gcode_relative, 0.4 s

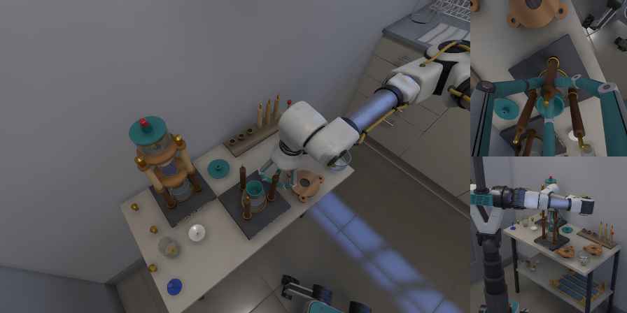R 439 -324 183, 10 -4 -99, 1 100 -4, 17, tips 0 -14 199, 12 9 199, -12 8 199. Base. Camera 395 33 835, 26 -50 -83, -92 -40 -4

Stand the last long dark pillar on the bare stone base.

G91 G1 X-0.3 Y-0.2 Z-9.1 A0.0 B0.0 C0.0 S1.7
